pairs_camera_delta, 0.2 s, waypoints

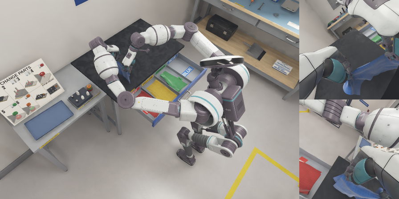R -160 -224 1521, -7 54 84, -66 61 -45, 0, tips 19 51 153, 30 61 154, 5 61 154. L -281 -320 1573, -6 53 85, -66 62 -43, 0, tips 25 -57 152, 30 -75 152, 6 -61 155. Base. Camera 2158, 7 -54 -84

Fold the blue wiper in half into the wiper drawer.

R: position x=+0 y=+2 z=+6 thumb thumb_x=+6 thumb_y=+31 thumb_z=-13 index index_x=-2 index_y=-20 index_z=-9 middle middle_x=+1 middle_y=-10 middle_z=-5 | L: position x=+1 y=+3 z=+5 thumb thumb_x=+0 thumb_y=-26 thumb_z=-12 index index_x=-1 index_y=+12 index_z=-4 middle middle_x=+0 middle_y=+10 middle_z=-5 | base forward=+0 left=+0 turn_left=+0.0
